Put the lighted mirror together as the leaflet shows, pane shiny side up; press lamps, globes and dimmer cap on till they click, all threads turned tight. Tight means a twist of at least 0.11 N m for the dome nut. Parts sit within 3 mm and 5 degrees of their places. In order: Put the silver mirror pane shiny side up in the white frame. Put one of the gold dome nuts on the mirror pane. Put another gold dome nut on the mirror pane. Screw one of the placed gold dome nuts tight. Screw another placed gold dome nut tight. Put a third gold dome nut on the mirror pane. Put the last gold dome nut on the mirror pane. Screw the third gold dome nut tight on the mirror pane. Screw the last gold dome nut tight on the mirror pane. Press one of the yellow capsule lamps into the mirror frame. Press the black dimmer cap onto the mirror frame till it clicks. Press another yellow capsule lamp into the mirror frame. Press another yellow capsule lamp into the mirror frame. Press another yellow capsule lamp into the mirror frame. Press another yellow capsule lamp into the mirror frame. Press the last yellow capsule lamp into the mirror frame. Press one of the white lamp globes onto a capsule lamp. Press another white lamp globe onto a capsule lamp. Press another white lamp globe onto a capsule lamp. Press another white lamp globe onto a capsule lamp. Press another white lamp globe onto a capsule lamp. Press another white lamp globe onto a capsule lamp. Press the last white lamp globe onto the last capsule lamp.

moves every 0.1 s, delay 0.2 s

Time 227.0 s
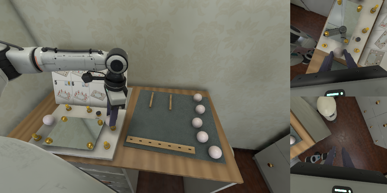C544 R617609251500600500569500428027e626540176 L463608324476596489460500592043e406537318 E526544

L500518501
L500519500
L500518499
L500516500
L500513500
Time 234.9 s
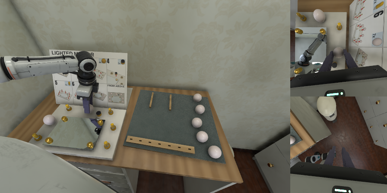C544 R617609251500600500569500428027e626540177 L427620351473596498494500600044e388539305 E526544

L500508500
L500505500
L500501500
L500498500
hold
L500498500
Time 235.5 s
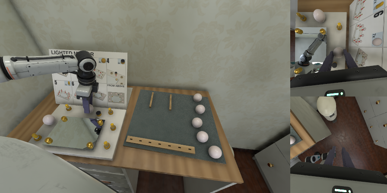C544 R617609251500600500569500428027e626540176 L427619350474596498494500600044e388539304 E526544

hold
hold
L500491500
L500480500
L498472500
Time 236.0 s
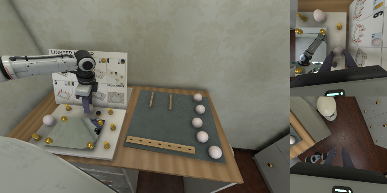C544 R617608251500600500569500428027e626540176 L427617350474597498494500600044e387539304 E526544

L495470500
L485478502
L473489503
L463497504
L457500505
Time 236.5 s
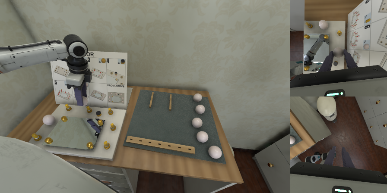C544 R617609251500600500569500428027e626540176 L420605351474597498494500600044e383537300 E526544

L457501505
L462502504
L474507503
L486511502
L494508501
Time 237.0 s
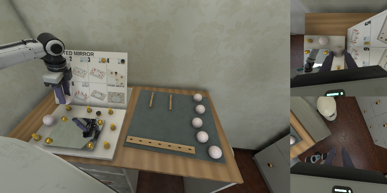C544 R617609251500600500569500428027e627540176 L400606353474597498494501600044e377537291 E526544

hold
hold
L500500500500499500500
hold
hold
L501507499
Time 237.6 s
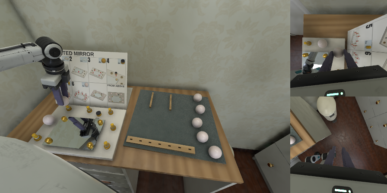C544 R617609251500600500569500428027e626540176 L398608353474596498493500600044e377538290 E526544

L502514499
L501518500
L500519500501500499500
L500518500
L499516500
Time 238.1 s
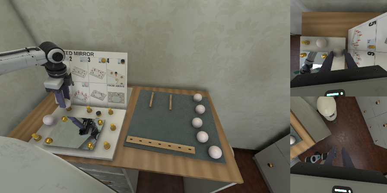C544 R617609251500600500569500428027e626540176 L398615353474597498493500600044e377538291 E526544

L500513500
L500511500
L501511500
hold
hold
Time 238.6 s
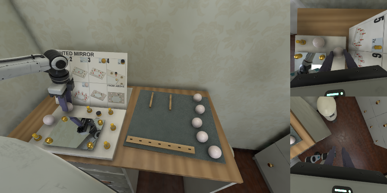C544 R617609251500600500569500428027e626540177 L398619354474596499493499600043e377539292 E526544

L501504500
L501499500
L501498500
hold
hold
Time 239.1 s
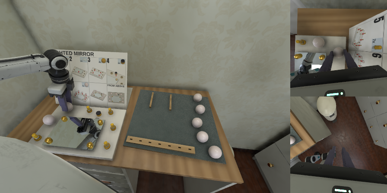C544 R617608251500600500569500428027e627540176 L398619353474597498493500600043e377538291 E526544

L501497500
L501498500500500500514
hold
hold
hold
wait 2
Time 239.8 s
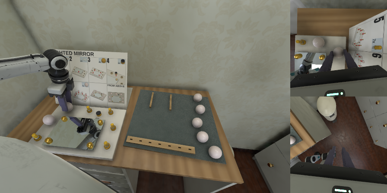C544 R617608251500600500569500428027e627540176 L398619353474597499493500600057e377538291 E526544

hold
hold
L500488500
L501475499
L510470497
L520472495499499500500
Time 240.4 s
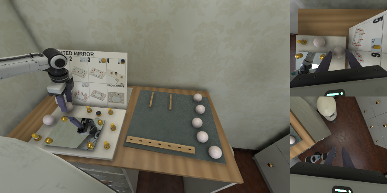C544 R617609251500600500569500428027e626540176 L398615353474597499493500600057e377538290 E526544

L531483493500494500500
L539494490501488499500
Re501500500 L546500488500486499500e514497520
L551501487500486499500e518497522
L553501487500487499500e520498523
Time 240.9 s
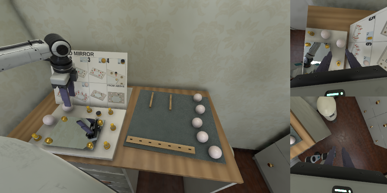C544 R617609251500600500569500428027e626540176 L414605349476597497481499598057e381537297 E526544

L552502486500487499500e523499524
L552501487501487499500e525497524
L553501487501487498500
L553501487500487498500
L552502487500487498500
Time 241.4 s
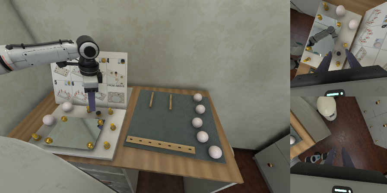C544 R617608251500600500569500428027e626540176 L443606342478597492457497590057e395536310 E526544

L552502487501487499500
L553501487501487499500e536497519
L553501487501487498500
L552501488501487498500
L552501487500487498500
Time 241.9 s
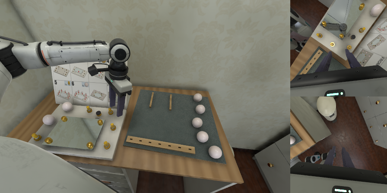C544 R617608251500600500569500428027e626540176 L472606335482598489436497577057e414535322 E526544

L553501487500488498500
L553501487501488499500
L553501487501487499500e543500505
L553501487501487498500e543499502
L552501488501487498500e543500500
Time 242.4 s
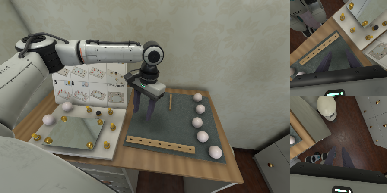C544 R617608251500600500569500428027e626540176 L502607327487598486419497559057e439537328 E526544

L552502488501487498500
L553501488501488498500
L553501488502488498500
L553501488502487498500
L553501488501487499500e545499484
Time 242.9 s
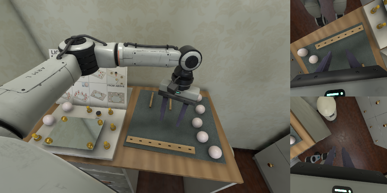C544 R617609251500600500569500428027e626540176 L531608320492599485407498537057e464538325 E526544

Re501499499 L551502488501488499500
L544505490502489498500
L535509493502490498500
L522516496
L512520498500498499500
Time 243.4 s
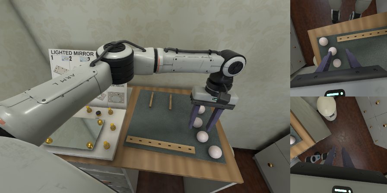C544 R617608251500600500569500428027e626539176 L558609314497599486401499515057e487539314 E526544

L505513500
L501504500
hold
hold
L500500501
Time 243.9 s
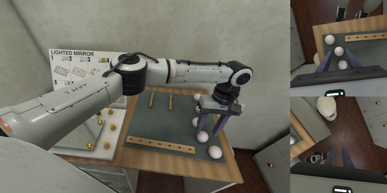C544 R617608251500600500569500428027e626539176 L563615313498599486401500511057e490542312 E526544

hold
hold
hold
L500508501
L500517502
L500519502
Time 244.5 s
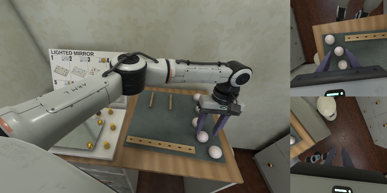C544 R617608251500600500569500428027e626539176 L563616313499599486401500511057e490543312 E526544

L499516501
L500509500
L500503500
hold
L500500500501500500460
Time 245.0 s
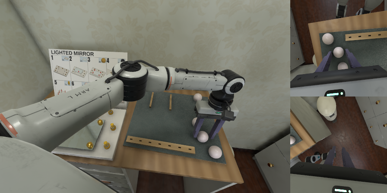C544 R617608251500600500569500428027e626539176 L563623314498599486401500511057e490547311 E526544

L500500500500501500460
L500499500500501500460
L500500500500500500460
L500500500500499500490
L500500500500500500490
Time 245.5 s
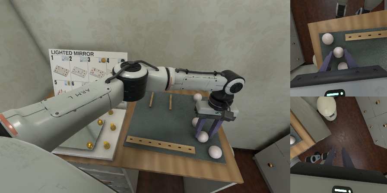C544 R617608251500600500569500428027e626539176 L563623313498599486401500512044e490547311 E526544

L500500500500500500490
hold
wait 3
L500488500
L500474500
L498462500e495479505
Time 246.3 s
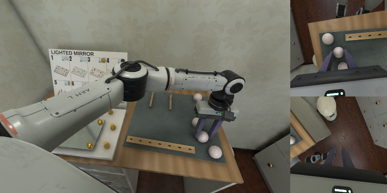C544 R617608251500600500569500428027e626539176 L563623314498599486401500511044e490547311 E526544

L494457499e492475507
L481465498e479480515
L467478497e467487520
L456489496
L449496494
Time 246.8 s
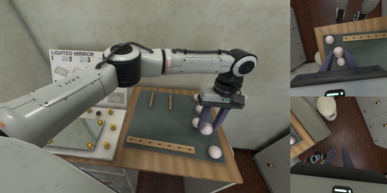C544 R617609251500600500569500428027e626540176 L557604313499599487401500511044e480536318 E526544

L447498494
L446499494
L447500494e451497509
L447500495
L447499495
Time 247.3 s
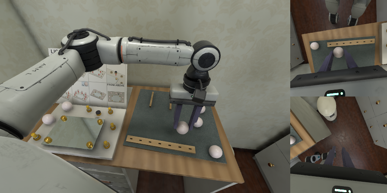C544 R617607251500600500569500428027e626539176 L529600310499599487401501511044e452533327 E526544

L447499494
L447499494
L447499495
L446500495
L446500494
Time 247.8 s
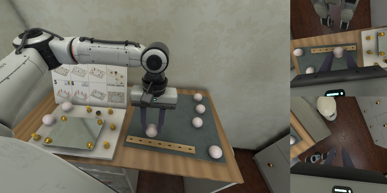C544 R617608251500600500569500428027e626539176 L500600307499599487401501511044e423534325 E526544

L447499494e447497475
Re500498499 L448500495
L452504495
L459510496
R500501500 L473518497
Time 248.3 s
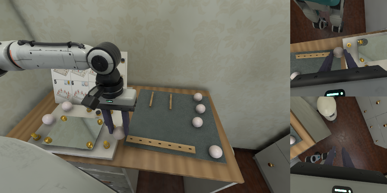C544 R617608251500600500569500428027e626539176 L471600304499599487401501511044e394534310 E526544

L487521498
L496514500
hold
hold
hold
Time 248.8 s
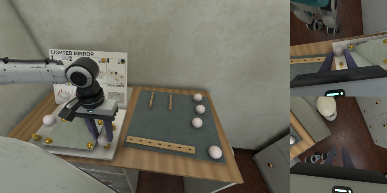C544 R617609251500600500569500428027e626539176 L461608303498599486401500512044e387537304 E526544

hold
L499506501
L498512501
L499516501
L500518500
L500518500
